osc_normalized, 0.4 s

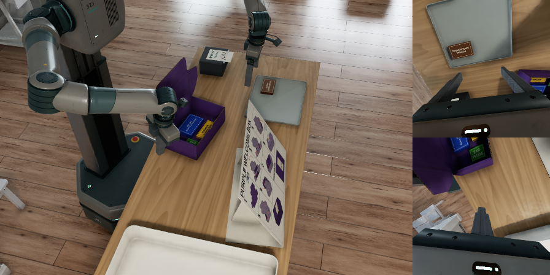R 592 -301 172, -21 -2 -98, 92 -34 -19, 0. L 641 269 128, -9 -2 -100, 25 -97 0, 117. Base. Camera 1326 -1055 1345, -39 55 -73, 84 54 -4

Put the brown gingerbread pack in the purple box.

[0.001, 0.003, 0.001, 0.000, 0.000, 0.000, 0.99, 0.083, 0.350, -0.031, -0.008, 0.006, 0.066, -0.83, 0.000, 0.000, 0.000]
